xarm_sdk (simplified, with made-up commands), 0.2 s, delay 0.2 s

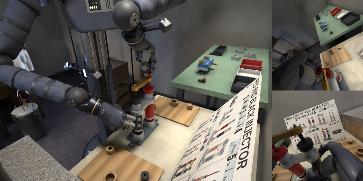R 462 -41 105, -3 82 -57, 100 4 0, 30, tips 15 25 124, 24 70 125, 6 70 125, -10 43 56, -22 42 51. L 426 42 258, 0 1 -100, 57 -82 -1, 19, tips 14 -29 124, 24 -63 125, 7 -63 125, -10 -43 56, -22 -42 51. Base. Camera 883 -253 475, -78 41 -47, 49 87 -6
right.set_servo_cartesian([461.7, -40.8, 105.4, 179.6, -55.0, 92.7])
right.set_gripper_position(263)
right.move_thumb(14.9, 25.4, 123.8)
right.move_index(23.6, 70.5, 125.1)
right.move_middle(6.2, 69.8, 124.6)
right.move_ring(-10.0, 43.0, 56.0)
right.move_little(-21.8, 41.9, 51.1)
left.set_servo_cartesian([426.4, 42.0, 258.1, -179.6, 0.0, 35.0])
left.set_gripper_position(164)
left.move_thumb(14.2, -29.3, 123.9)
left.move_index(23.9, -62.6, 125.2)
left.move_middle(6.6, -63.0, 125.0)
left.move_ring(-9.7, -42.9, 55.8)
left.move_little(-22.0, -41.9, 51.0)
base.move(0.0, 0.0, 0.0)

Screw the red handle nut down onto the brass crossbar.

right.set_servo_cartesian([461.8, -40.6, 101.8, 179.9, -54.9, 92.4])
right.set_gripper_position(134)
right.move_thumb(16.9, 59.4, 110.7)
right.move_index(21.5, 50.9, 119.1)
right.move_middle(5.8, 53.7, 118.6)
right.move_ring(-9.9, 42.6, 56.0)
right.move_little(-21.2, 41.0, 51.7)
left.set_servo_cartesian([427.6, 42.2, 258.8, -180.1, -0.3, 64.2])
left.set_gripper_position(237)
left.move_thumb(14.5, -24.3, 124.2)
left.move_index(23.9, -67.8, 125.4)
left.move_middle(6.4, -67.0, 125.4)
left.move_ring(-9.8, -43.2, 55.7)
left.move_little(-21.7, -41.9, 51.0)
